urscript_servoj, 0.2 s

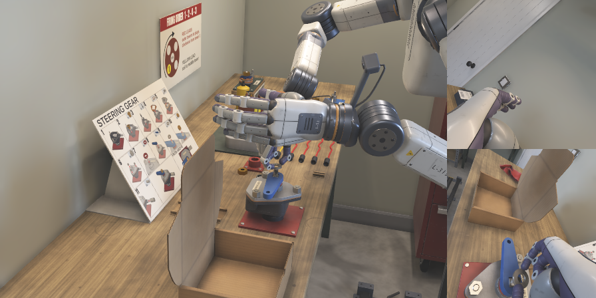R joints 71 22 -110 107 37 -41 49, 408 65 151, -4 2 -100, 50 87 0, 14, tips 17 26 107, 18 65 109, 6 45 65, -10 42 57, -21 41 53. L joints -33 18 49 135 54 -24 75, 399 466 458, 91 -40 3, -40 -91 -9, 96, tips 15 12 123, 21 -106 124, 4 -106 125, -13 -107 122, -28 -104 102. Torso joints 928. Base. Camera 199 1282 725, 25 -88 -39, -96 -29 2
servoj([1.2407, 0.3916, -1.9150, 1.8746, 0.6481, -0.7087, 0.8532]) # right
rq_move(218) # right
set_thumb([0.017, 0.026, 0.107]) # right
set_index([0.018, 0.065, 0.109]) # right
set_middle([0.006, 0.045, 0.065]) # right
set_ring([-0.010, 0.042, 0.057]) # right
set_little([-0.021, 0.041, 0.053]) # right
servoj([-0.5694, 0.3198, 0.8611, 2.3644, 0.9468, -0.4158, 1.3124]) # left
rq_move(0) # left
set_thumb([0.015, 0.012, 0.123]) # left
set_index([0.021, -0.106, 0.124]) # left
set_middle([0.004, -0.106, 0.125]) # left
set_ring([-0.013, -0.107, 0.122]) # left
set_little([-0.028, -0.104, 0.102]) # left
set_torso([0.928])
set_base([0.000, 0.000, 0.0000])

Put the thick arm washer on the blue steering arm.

servoj([1.2251, 0.3961, -1.9080, 1.8818, 0.6057, -0.7280, 0.8703]) # right
rq_move(255) # right
set_thumb([0.017, 0.030, 0.105]) # right
set_index([0.019, 0.059, 0.106]) # right
set_little([-0.021, 0.041, 0.052]) # right
servoj([-0.5694, 0.3190, 0.8613, 2.3661, 0.9459, -0.4165, 1.3128]) # left
